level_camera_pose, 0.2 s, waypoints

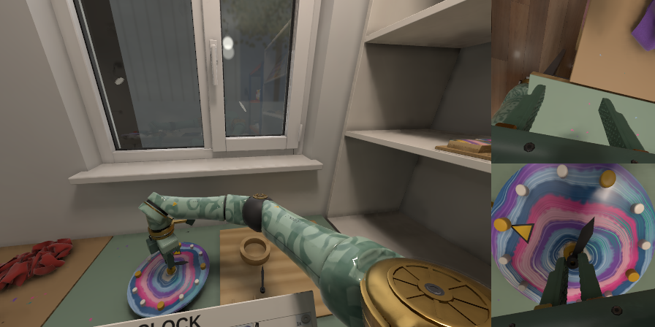R -249 488 391, 0 100 0, 70 0 -71, 15. L -566 392 -1, 0 100 -1, -17 1 99, 70. Base. Camera 574, 0 35 94, 100 0 0
R438622348500600500570500429015 L359598250500600499483501599070 B500500500

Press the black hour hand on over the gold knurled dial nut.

R437624347506600506570500429008
